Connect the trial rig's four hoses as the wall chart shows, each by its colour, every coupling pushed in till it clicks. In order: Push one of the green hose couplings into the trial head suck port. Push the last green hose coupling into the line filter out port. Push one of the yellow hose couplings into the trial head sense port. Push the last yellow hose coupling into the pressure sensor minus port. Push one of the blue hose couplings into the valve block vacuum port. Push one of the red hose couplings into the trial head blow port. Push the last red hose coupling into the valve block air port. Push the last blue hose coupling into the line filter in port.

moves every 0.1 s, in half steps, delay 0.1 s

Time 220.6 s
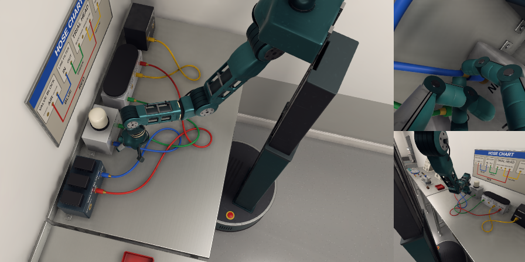C565 R448849395452588504415453521019t500529605i511506650m490506650e523792415

R466500508t500500499
hold
hold
R476498505
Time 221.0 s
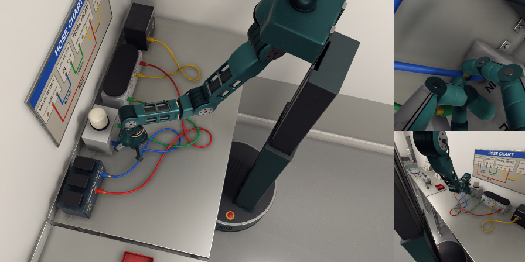C565 R447848395452588504414453521019t500529605i511506649m490506650e522791415

R486498502
R496500500
R502498499
R506498499
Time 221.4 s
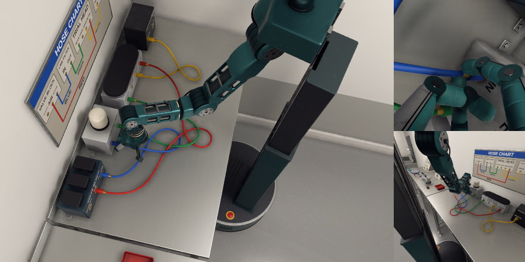C565 R447848395451587504415452521019t500529604i511506650m489506650e523792416

R508500498t500500502
hold
Rt500499500
hold
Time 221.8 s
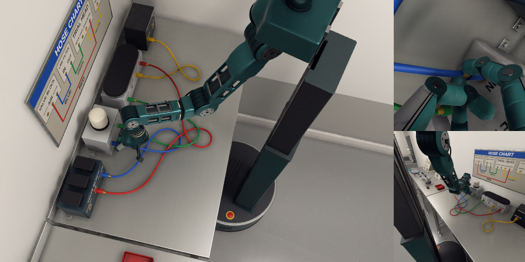C565 R447848395450587504416451522019t500529606i511506650m489506650e525793416

Rt500500499
Ri501500497m500500497
Ri508505499m492505499
Rt500500501i508505499m492505499
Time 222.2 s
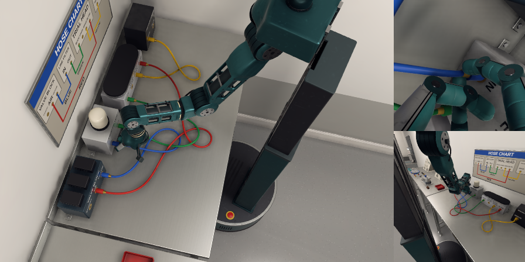C565 R448848395451587504416451522021t500529605i512507649m488507650e525793416

Ri508505498m492505498
Rt500500502i506503502m494504502
Ri502501503m498501503
Ri499499504m501500504
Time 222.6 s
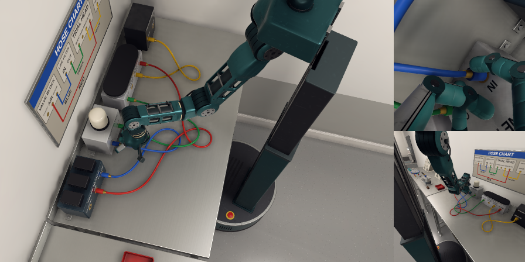C565 R449848395451587504415451521035t500529606i521512649m479512649e525793416

hold
Ri498499501
hold
hold
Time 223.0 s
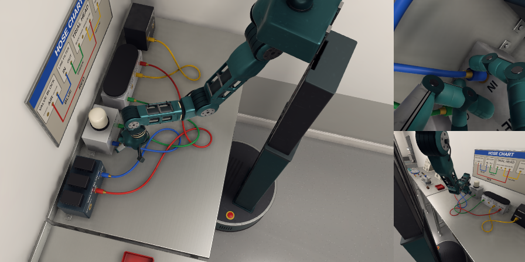C565 R448848395451587504415451521032t500529607i519511652m481511652e525793416

R504480500500500504500
R512462501498500510500
R533456504496500515500
R558458510498500519500
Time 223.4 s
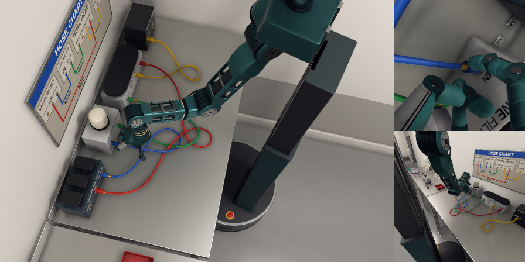C565 R450843395447585503418448522032t500529607i519511652m481511652e527794416

R579466513501502521500
R591472514503504521500
R596480514506504517500
R597486513507502514500
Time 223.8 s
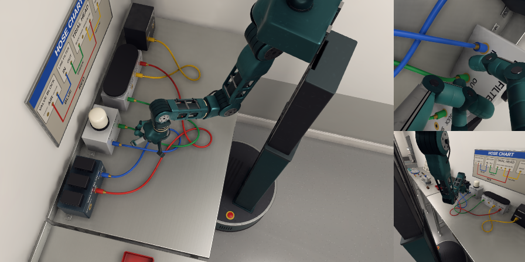C565 R466836398436576504426436523032t500529607i519511652m481511652e546802421

R596492509508502512500
R594494506509502509500
R583494502507502505500
R568496498507502501500
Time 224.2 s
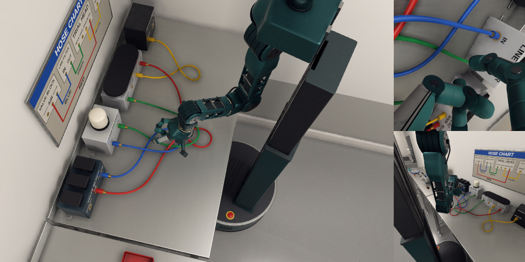C565 R486834400430571509432430520032t500529607i519511652m481511652e566804428

R549500496506500499500
R533500495504500498500
R516502497
R504500498502500499500
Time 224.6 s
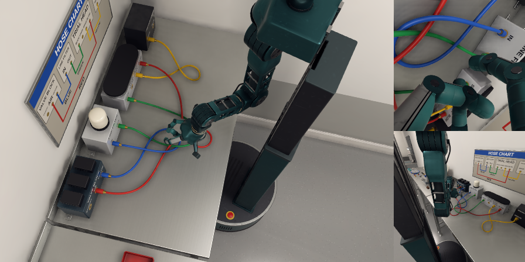C565 R495834399430570512432429518032t500529607i519511652m481511652e573804433

hold
hold
Ri511506501m489506501
R500500500i514508502m486508502
Ri515508502m486508502
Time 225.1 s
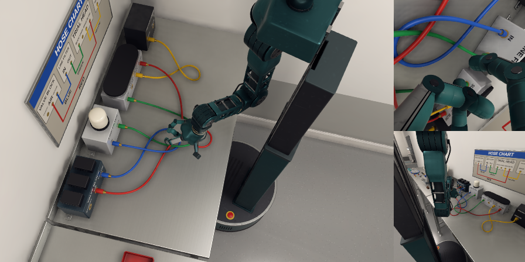C565 R495834399430570512432429517035t500529607i521512652m479512652e572804433

Ri515508501m486508501
Ri514508499m486508499
Ri513508499m487508499
Rm490506499
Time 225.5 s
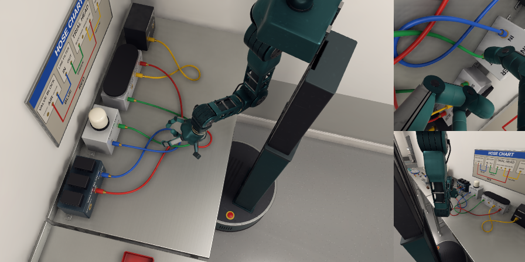C565 R495834399430570512432429517062t500529607i539522654m462522654e572804433

Ri505503499m494503499
hold
hold
hold
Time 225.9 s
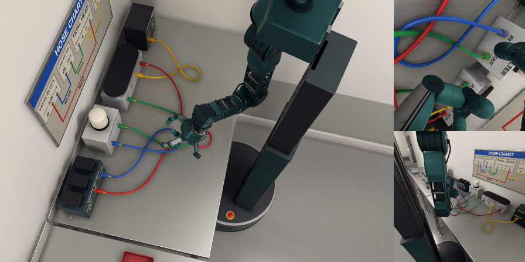C565 R495834399430570512432429517076t500529607i548527653m452528653e572804433

hold
hold
hold
hold
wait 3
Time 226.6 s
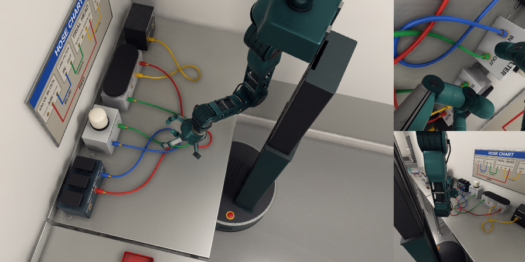C565 R495834399430570512432429517077t500529607i548528652m452528653e572804433

hold
hold
hold
hold
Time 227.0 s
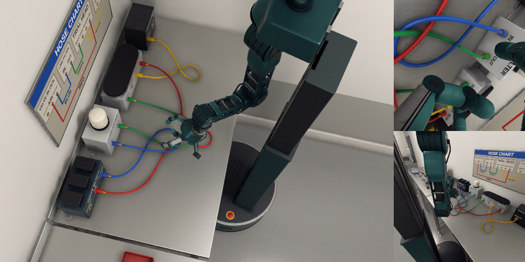C565 R495834399430570512432429517077t500529607i548528652m452528653e572804433

done
